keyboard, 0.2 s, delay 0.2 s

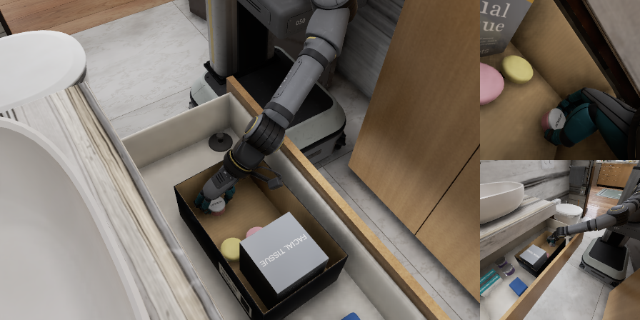R -53 804 482, -7 99 8, -88 -2 -47, 29, tips 13 17 104, 18 60 105, 3 59 105. Camera 827, 0 80 60, 100 0 0

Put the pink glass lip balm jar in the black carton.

> r1 z4 thumb 0 -2 0 index 0 3 0 middle 0 3 0
